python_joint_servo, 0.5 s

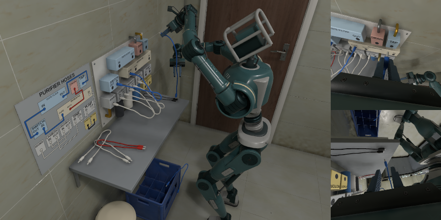R joints 95 47 -104 62 145 -91 81, 510 -244 992, -28 69 -67, -93 -36 2, 28. L joints 132 -1 -87 62 83 -89 63, 540 -61 1330, 74 -2 -67, -2 -100 0, 13. Torso joints 375. Base. Camera -28 1268 1763, 32 -77 -56, -92 -39 1
right.servo_j([1.663, 0.819, -1.816, 1.089, 2.539, -1.588, 1.415])
right.gripper.move(0.028)
left.servo_j([2.299, -0.025, -1.518, 1.079, 1.455, -1.552, 1.092])
left.gripper.move(0.013)
torso.move(0.375)
base.move(0.000, 0.000, 0.000)

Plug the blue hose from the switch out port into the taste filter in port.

right.servo_j([1.615, 0.751, -1.733, 1.050, 2.500, -1.579, 1.462])
left.servo_j([2.346, -0.097, -1.494, 0.901, 1.463, -1.599, 1.005])
left.gripper.move(0.000)
